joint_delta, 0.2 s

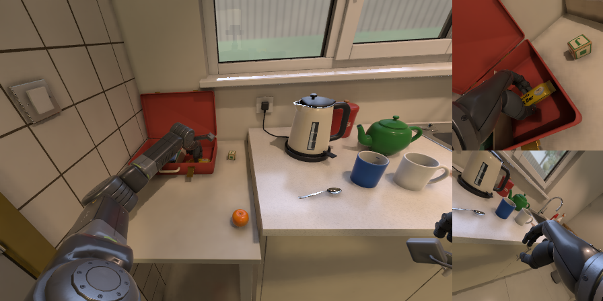R joints 95 40 -82 131 33 -89 83, 486 -80 1022, 42 5 -91, 90 10 42, 20, tips 15 29 124, 23 64 125, 6 65 125, -10 40 66, -21 39 60. L joints 42 65 -20 67 45 -66 30, 518 660 861, 1 1 -100, -76 -65 -1, 29, tips 15 -23 124, 23 -68 125, 6 -67 126, -10 -43 56, -22 -42 51. Torso joints 243. Base. Head 43 28. Camera 103 64 1353, 60 59 -53, 67 -74 -6

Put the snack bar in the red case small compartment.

R500500500500500500500499t500500500i500500500m500500500r500500500l500500500 L505499499497503494496499t500501500i500499500m500499500r500500500l500500500 B500500500 E500500
